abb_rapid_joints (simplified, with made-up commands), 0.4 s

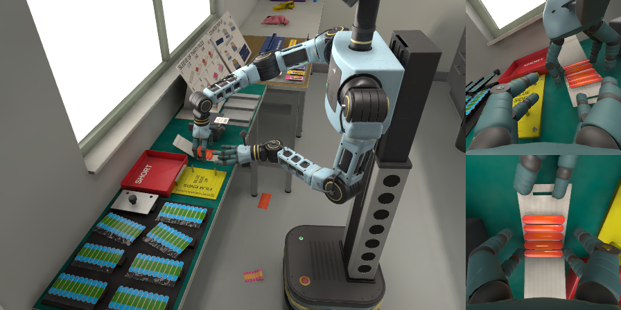R joints 70 8 -84 49 70 -78 -41, 579 -69 822, 4 -1 -100, 11 99 0, 92, tips 18 -54 131, 19 54 131, -19 39 131, -19 -39 131. L joints 0 5 -48 92 -76 -48 150, 511 11 854, 99 -1 -16, -8 -91 -40, 87, tips 19 88 118, 19 -15 131, -19 -15 131, -19 65 132. Torso joints 712. Base. Camera 335 1083 1675, 9 -79 -60, -100 -8 -3
T_ROB_R: MoveAbsJ [69.7,8.0,-83.8,49.5,70.3,-77.8,-41.0], v10, fine, tool0;
T_ROB_R: g_MoveTo 91.5;
T_ROB_R: Set_thumb [18.2,-53.9,131.2];
T_ROB_R: Set_index [18.6,53.8,131.1];
T_ROB_R: Set_middle [-18.6,38.8,131.2];
T_ROB_R: Set_ring [-18.6,-38.8,131.3];
T_ROB_L: MoveAbsJ [-0.2,5.0,-48.2,92.3,-76.0,-47.7,150.1], v10, fine, tool0;
T_ROB_L: g_MoveTo 86.8;
T_ROB_L: Set_thumb [19.0,88.2,118.4];
T_ROB_L: Set_index [18.6,-14.7,131.1];
T_ROB_L: Set_middle [-18.6,-14.9,131.2];
T_ROB_L: Set_ring [-18.6,64.9,132.1];
Set_torso [712.4];
Set_base [0.0,0.0,0.0];

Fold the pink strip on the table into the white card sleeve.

T_ROB_R: MoveAbsJ [68.8,7.7,-83.3,49.0,71.7,-79.4,-41.6], v30, fine, tool0;
T_ROB_R: g_MoveTo 92.1;
T_ROB_R: Set_thumb [18.2,-54.2,131.2];
T_ROB_R: Set_index [18.6,54.2,131.0];
T_ROB_R: Set_middle [-18.6,33.6,131.1];
T_ROB_R: Set_ring [-18.6,-33.5,131.2];
T_ROB_L: MoveAbsJ [-0.1,5.0,-48.2,92.0,-76.0,-47.9,149.7], v10, fine, tool0;
T_ROB_L: g_MoveTo 86.4;
T_ROB_L: Set_thumb [19.0,87.4,118.8];
T_ROB_L: Set_index [18.6,-14.8,130.2];
T_ROB_L: Set_middle [-18.6,-14.8,131.3];
T_ROB_L: Set_ring [-18.6,66.1,131.5];
Set_base [-0.1,0.0,0.0];
